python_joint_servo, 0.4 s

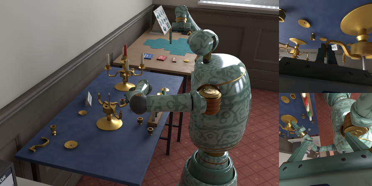R joints 82 92 -15 114 -78 142 86, 255 -332 440, -7 65 -76, -99 -10 1, 110. L joints 100 15 -101 107 -152 63 45, 530 -91 126, 49 -50 -71, 72 69 1, 8. Torso joints 230. Base. Camera 245 1487 985, 12 -89 -45, -99 -15 3
right.servo_j([1.439, 1.610, -0.266, 1.987, -1.362, 2.482, 1.508])
right.gripper.move(0.110)
left.servo_j([1.748, 0.267, -1.754, 1.859, -2.656, 1.092, 0.792])
left.gripper.move(0.008)
torso.move(0.230)
base.move(0.000, 0.000, 0.000)

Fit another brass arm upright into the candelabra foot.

left.servo_j([1.747, 0.266, -1.753, 1.855, -2.650, 1.089, 0.788])
left.gripper.move(0.026)
